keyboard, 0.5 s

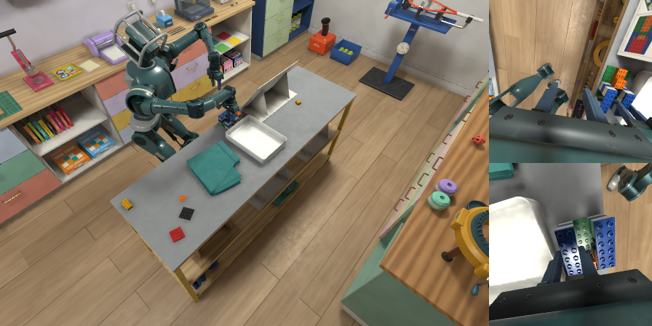R -77 1235 1313, 2 100 1, -73 1 69, 31. L -180 1140 1508, 0 100 -1, 73 0 -68, 48. Base. Camera 2114, 1 80 60, 100 -1 0

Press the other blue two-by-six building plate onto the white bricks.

R> s1 x8
